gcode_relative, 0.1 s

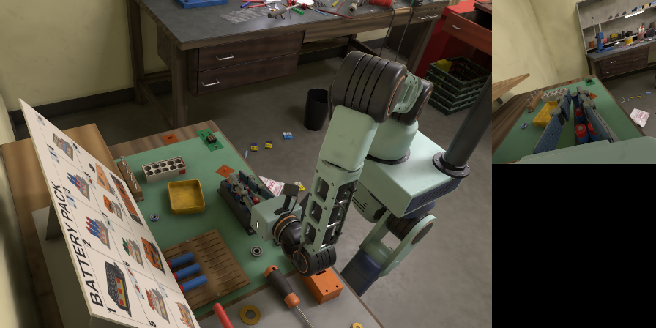R 379 -103 107, 1 -99 -14, -100 0 -1, 17. Base. Camera 790 469 795, -44 -60 -67, -85 51 11

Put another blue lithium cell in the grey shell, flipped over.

G91 G1 X-0.1 Y0.0 Z-4.3 A0.0 B0.0 C0.0 S9.3
